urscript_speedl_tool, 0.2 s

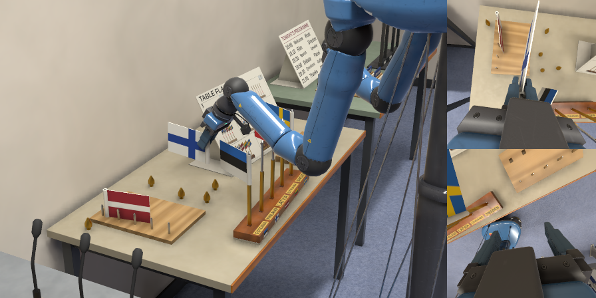R 380 832 2287, 0 100 0, 69 0 73, 94. L -64 809 1895, -43 86 28, 56 1 83, 14. Base. Camera 1865, 0 40 92, 100 1 0

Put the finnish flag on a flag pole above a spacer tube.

speedl(in_tool([0.000, 0.000, 0.000, 0.00, 0.00, 0.00]), a=5) # right
rq_move(0) # right
speedl(in_tool([-0.010, 0.112, -0.216, -0.14, 0.00, 0.24]), a=5) # left
rq_move(254) # left
set_base([0.000, 0.000, 0.00])
